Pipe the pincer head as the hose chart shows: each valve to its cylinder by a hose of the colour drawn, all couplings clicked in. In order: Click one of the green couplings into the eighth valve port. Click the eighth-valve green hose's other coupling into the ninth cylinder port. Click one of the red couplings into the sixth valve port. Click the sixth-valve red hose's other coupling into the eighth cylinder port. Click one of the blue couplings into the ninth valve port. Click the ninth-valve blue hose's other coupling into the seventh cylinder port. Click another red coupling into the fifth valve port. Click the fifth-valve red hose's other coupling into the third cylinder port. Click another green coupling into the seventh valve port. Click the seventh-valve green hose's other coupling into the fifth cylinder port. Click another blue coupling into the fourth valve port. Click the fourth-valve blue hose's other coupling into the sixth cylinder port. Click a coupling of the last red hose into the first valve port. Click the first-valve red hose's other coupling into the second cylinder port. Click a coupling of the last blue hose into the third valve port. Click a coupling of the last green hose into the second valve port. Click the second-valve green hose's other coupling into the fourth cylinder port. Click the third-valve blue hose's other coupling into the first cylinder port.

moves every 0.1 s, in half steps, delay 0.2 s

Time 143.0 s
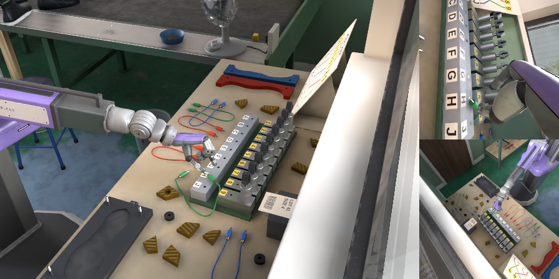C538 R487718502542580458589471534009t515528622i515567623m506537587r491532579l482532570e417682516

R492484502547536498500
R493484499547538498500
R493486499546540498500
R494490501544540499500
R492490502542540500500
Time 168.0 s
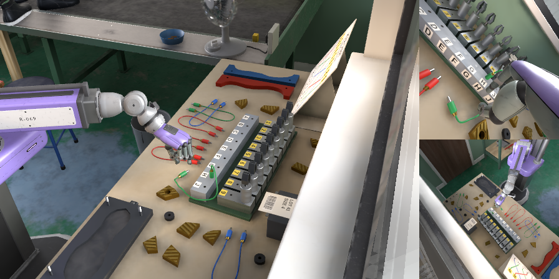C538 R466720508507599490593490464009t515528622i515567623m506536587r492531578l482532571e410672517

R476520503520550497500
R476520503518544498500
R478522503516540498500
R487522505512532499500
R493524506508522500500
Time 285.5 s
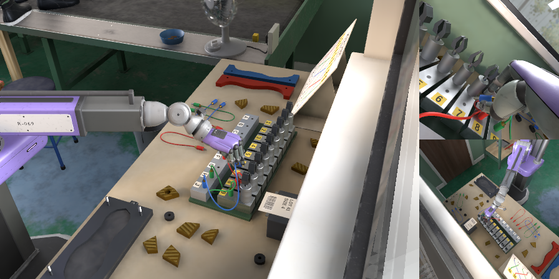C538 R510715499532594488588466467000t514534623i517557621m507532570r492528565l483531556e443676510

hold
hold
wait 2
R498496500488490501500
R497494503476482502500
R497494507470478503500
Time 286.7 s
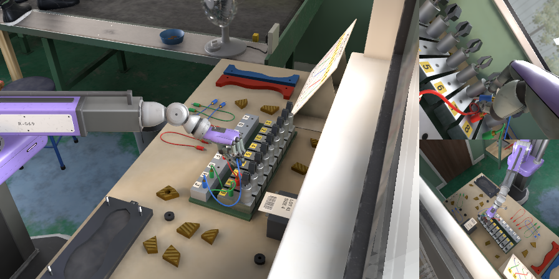C538 R510714500536587467593462501000t514534623i517557621m507532570r492528565l483531556e441678512

R502506510459468501500
R502508510459468501500
R504510509459468501500
R502512510460470503500
R501514506464472502500
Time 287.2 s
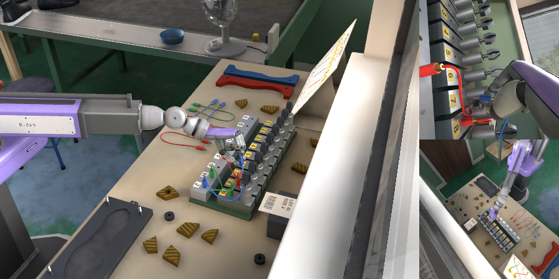C538 R512715502547572449587471539000t514534623i517557621m507532570r492528565l483531556e439682513

R501516504469476501500
R504520501482486500500
R504524499
R502516500
hold
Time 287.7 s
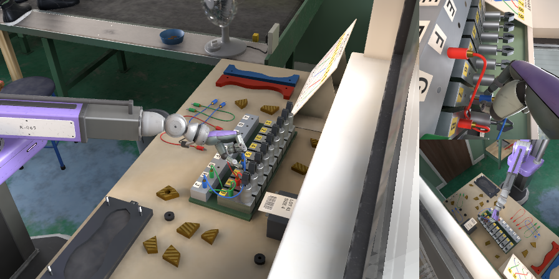C538 R513720503555561442580483558000t514534623i517557621m507532570r492528565l483531556e439688513

hold
R498498499
hold
R500500498502500501500
R498504499507498503500
R498506499509498502500
R498508499506500501500
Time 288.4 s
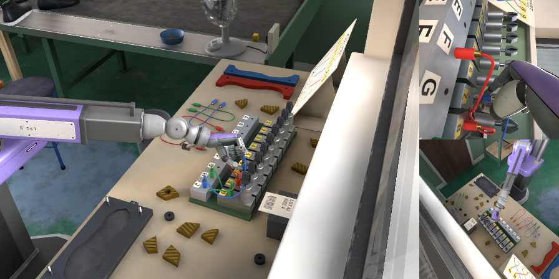C538 R513721503554562443580483557000t514534623i517557621m507532570r492528565l483531556e440688512

R500506500
R500504500
R498502499
R498504499
hold
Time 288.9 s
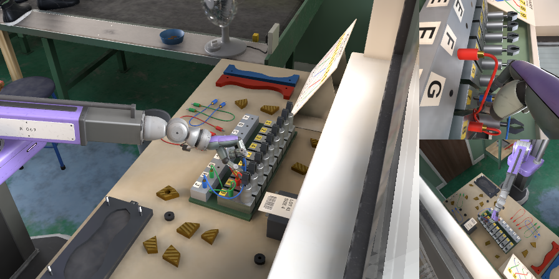C538 R513723503554564445580481557000t514534623i517557621m507532570r492528565l483531556e440690512

hold
hold
R500498498
R500492498500500502500
R498492499501500504500
R494492501503500505500
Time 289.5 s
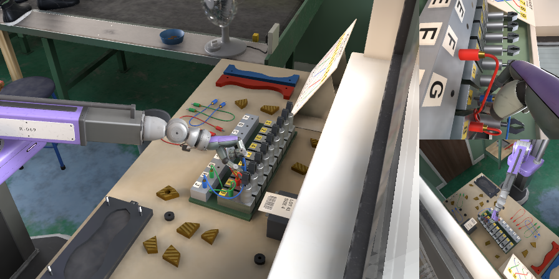C538 R513723503554564445580481557000t513534623i517557621m507532570r492528565l483531556e440689512

R494494501503500505500
hold
hold
hold
R498500499t504521492
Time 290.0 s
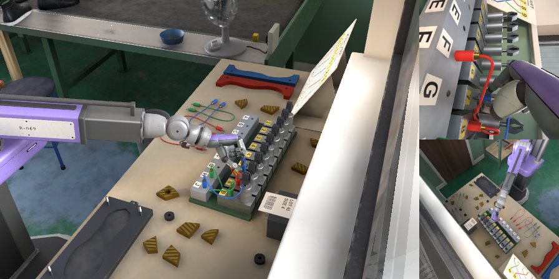C538 R513722504552567446581483557000t514534623i517557621m507532570r492528565l483531556e441687511

R498502499
R498502499
R498502500
R498502500
hold
R498500499
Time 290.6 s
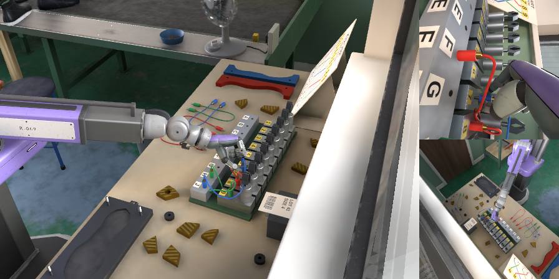C538 R513723504552567446581483557000t514534623i517557621m507532570r492528565l483531556e441688512

R500500498
hold
hold
hold
R498500499
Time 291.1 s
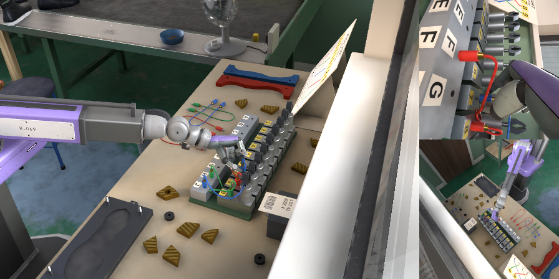C538 R513724504552567446581483557000t514534623i517557621m507532570r492528565l483531556e441688512

R498502499
R500504498
R500506498t503521492i503484494
hold
hold
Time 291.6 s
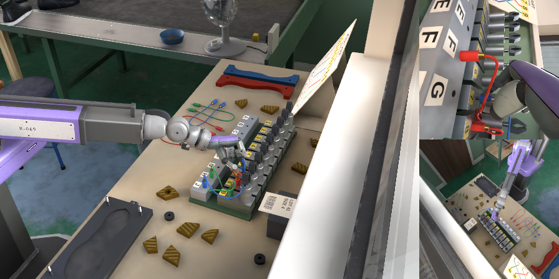C538 R513724504552567446581483557000t514534623i517557621m507532570r492528565l483531556e441689512

hold
hold
R499504494t504521491i502481493
R497506495
R497506495t505522491
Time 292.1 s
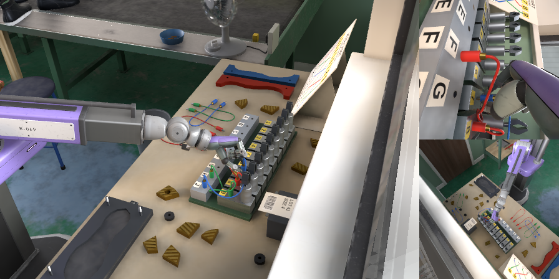C538 R513724504552567447581483557000t513535623i517558622m507532570r492528565l483531556e440689511

R499508494
hold
hold
hold
Rt506522491i504477492
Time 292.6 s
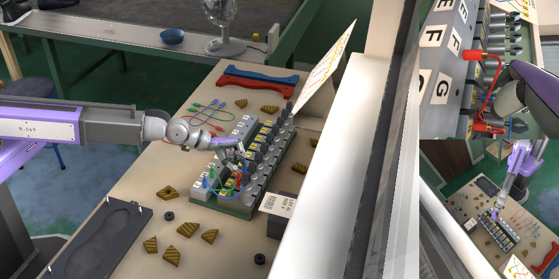C538 R512725503552567447580483557000t512537622i516559622m507532570r492528565l483531556e440690511

R499506494t506523490i504477491
R499508494
R499506494
R499506494
R499508494
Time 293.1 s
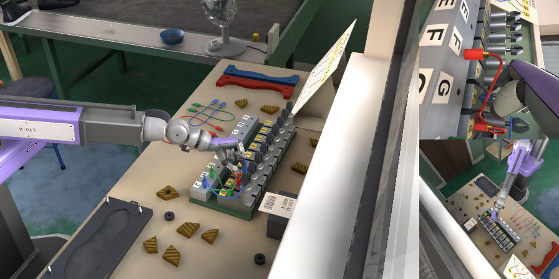C538 R513725503552567447580483557000t512537622i517559622m507532570r492528565l483531556e440690511

hold
hold
hold
R499502496
R500498498t505521491i502478492
R500498498500500502500t504515494i501484495m500501504r500501502l500500502
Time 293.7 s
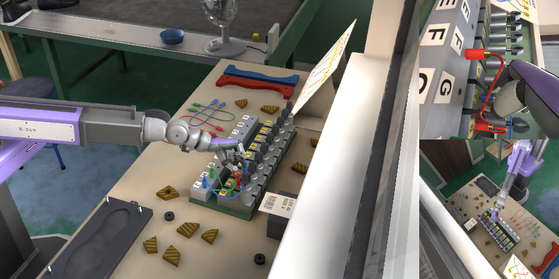C538 R513726503552567447580482557000t512537622i518559622m507532570r492528565l483531556e440690511

R499498496501498504500t503503498i497496499m500502509r500501506l500501509
R499496494504496507500t503494500i494506501m499504515r499502512l499501512
R500490492507494513500t503495500i497507501m499502511l499501510
R502482489512490524500t503495500i498507501m499502507r499502506
R502474491518484535500t501497500m500501504l500501504
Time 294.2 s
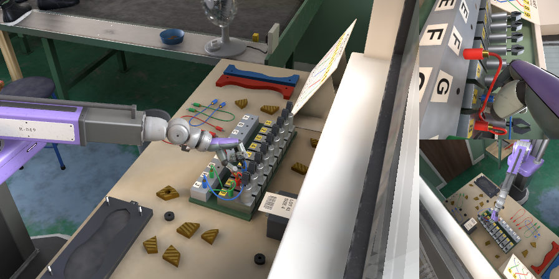C538 R513725503550570449580485558000t514534622i517561622m506535581r492530574l482531565e442688509

R501472494522480540500t500499500i500501500m500501502
R501474494521480538500t499504500i500498500
R501480494515484529500t499502500i500499500
R501484494510490518500t501506498i501495499m500499499r500499498l501500500
Rt500501500i500501500m500500501r500500499l500500501
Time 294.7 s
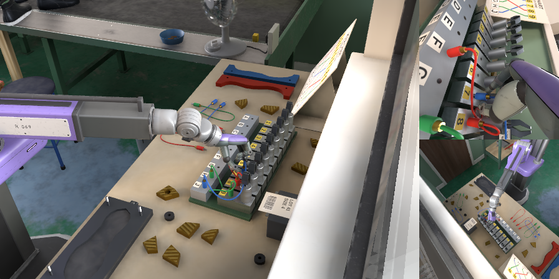C538 R513720502532589467573499568003t515532622i515564623m506536587r491532578l482532570e453674498

Rt500504500i500498500m500500501
Ri500502501m500501500
Rt500504500
Rt500504500i500498500
Rt500504500i500495499
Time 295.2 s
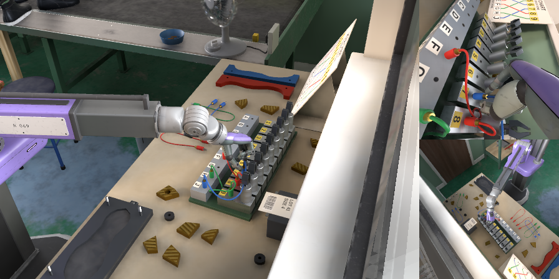C538 R513720502529591470572500570000t515536622i516563622m506536587r491532578l482532570e455672497

Rt500504500
Rt500504500i501496499
Rt500504498m500499500
Rt501510495i501490498m500498497r500499496l501500498
Rt502516492i502484495m500498496l502499496
Rt502516492i503484495m500498496r500499496
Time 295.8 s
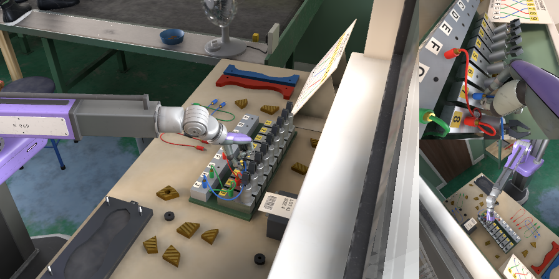C538 R513720502529591470572500570000t515540622i516560622m506537587r491532578l482532570e455672497

Rt502517493i503483495m501498496r500499496l502500496
Rm501498496r500499496l502500496
Rm501498496r500499496l501500496
Rt501519492i502483494m500498496r500499496l501499496
Rm500499496r500499496l500499496
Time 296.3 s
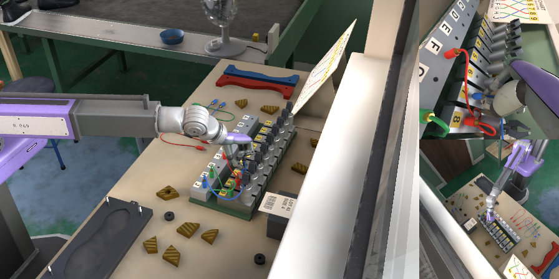C538 R513720502529591470572500570000t516540622i517557621m507535582r491530572l483531562e455672497

R498500500t502520492m500499496r500499496
R500502502m500499496r500499496l500500498
R500506502m500499496r500500496l501501498
R498510500m500499496r500500496
R498514499
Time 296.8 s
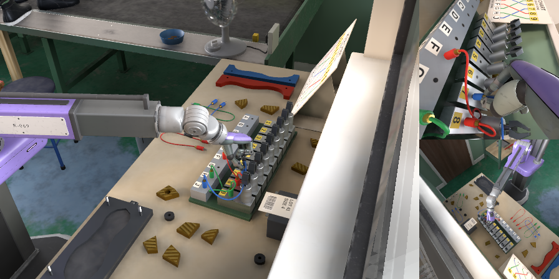C538 R513720502529591470572500569000t515540622i516558621m506534579r492529567l483530558e456672497

R497518497m501499496r500500496
R499522496
R499524496m500499496
R499526496t504513495i502489496m500499496r500500498l500500502
R499528494t504509497i501493498m500499498r500501500l500500504
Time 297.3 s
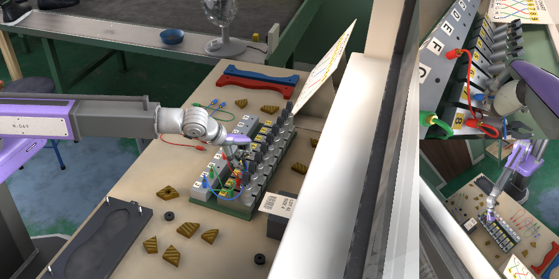C538 R513721502530590470572499569000t512541622i516558621m507534575r492529565l483531556e455674497

Rm500499501r500501503l500500506
Rm500500504r500501504l500500506
hold
hold
R503510495m500500504r500500501l501501503
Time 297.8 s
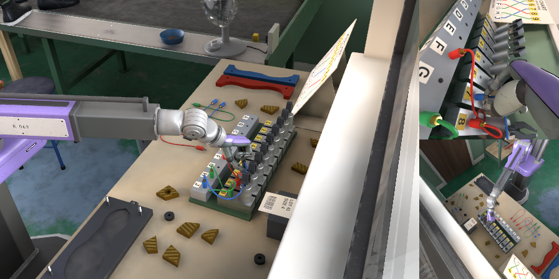C538 R512722502530590470572499570000t512541621i516559622m507534575r492530569l483531562e455675497

R503502497m500500502
R504500499t503503499i501496499m500500505r499500502
R501500498t502495500i499503501m500501506r499501503l500500504
R501498498t502489500i499508501m500501505r499501503l500500505
R500490498t501488500i498509501r500501503
R498468500i499507501m500502506r500501503l500501503
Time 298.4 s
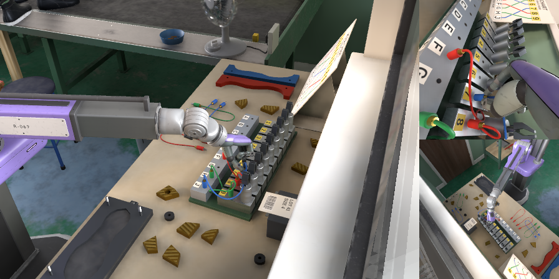C538 R513722502529591470572500570000t514538622i516560622m506534580r491530573l483531565e455674497

R495442503t500496500i500503500l500501502
R493420506r500500502l500501502
R492406508i500499500l500501502
R490388511t500501500
R489378515
